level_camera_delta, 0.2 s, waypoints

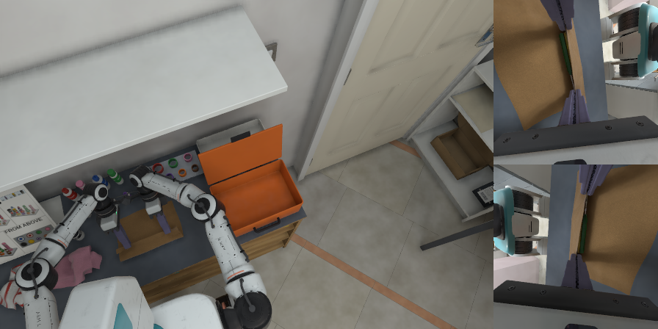R -314 1243 277, 20 83 -53, -30 56 77, 2. L -460 1243 221, 20 83 -52, 30 -56 -77, 2. Base. Camera 1281, 0 91 40, 100 1 0

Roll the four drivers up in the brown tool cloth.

R500500500501500500501 L500500500500500500501 B500500500
